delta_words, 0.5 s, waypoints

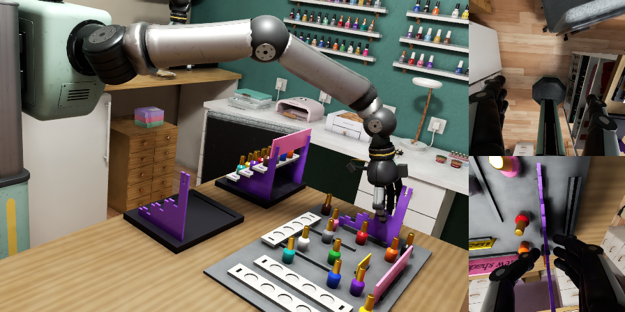R 448 442 929, 28 95 -12, 61 -8 79, 20, tips 0 -20 145, 23 18 147, 0 18 146, -23 18 146. L -192 239 1567, 0 100 0, 79 0 -62, 126, tips 0 76 145, 23 -74 147, 0 -74 147, -23 -74 147. Base. Camera 1397, 5 34 94, 99 -14 0

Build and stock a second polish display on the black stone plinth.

R right 0 close 16t500509500i500491500m500491500r500493500 L right 0 B500500500
